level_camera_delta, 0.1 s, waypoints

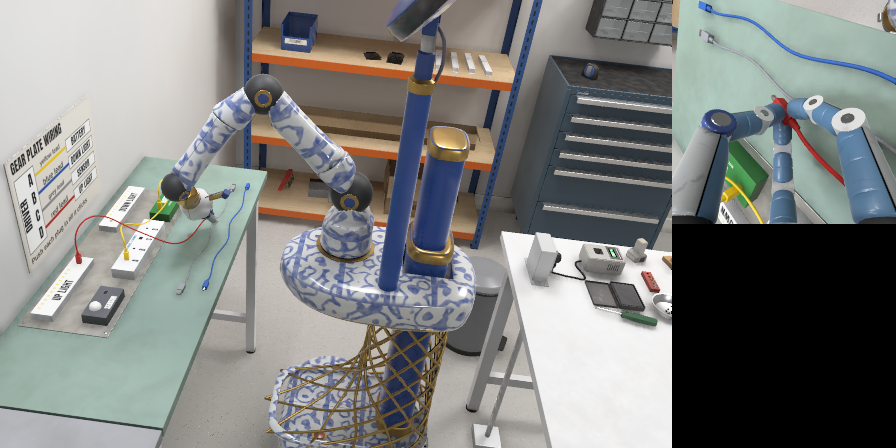R -287 991 1512, 19 73 65, -20 68 -70, 5, tips 0 -8 144, 12 5 145, -10 4 146. Base. Camera 1895, 5 55 84, 100 -9 0

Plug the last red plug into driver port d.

R500501500500500500500t500512493i475491484m524491484 B500500500
